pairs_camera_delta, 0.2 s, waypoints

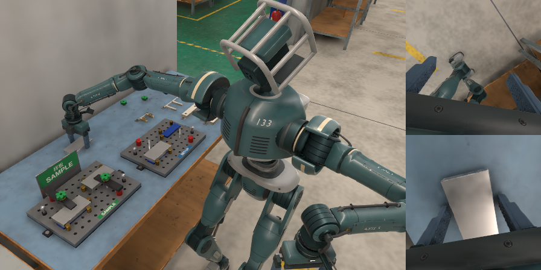R -552 37 1458, -4 80 60, 91 27 -30, 74. L 234 348 801, -5 80 60, -99 2 -10, 110. Base. Camera 941, 5 -80 -60

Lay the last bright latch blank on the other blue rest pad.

R: position x=+0 y=+0 z=+0 grip=-40 | L: position x=+0 y=+0 z=+0 rotation rx=+0.1 ry=+0.1 rz=+0.1
